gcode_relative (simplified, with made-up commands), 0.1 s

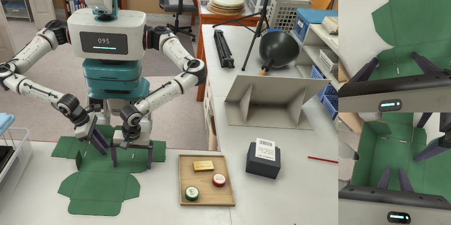R 440 36 19, -1 43 -90, 100 4 0, 29. L 512 165 14, 0 -3 -100, 2 -100 3, 127. Base. Camera 1235 323 871, -78 -2 -62, -5 100 4

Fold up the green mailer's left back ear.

T2 G91 G1 X0.3 Y-0.7 Z4.8 A0.0 B0.0 C0.0 S126.0
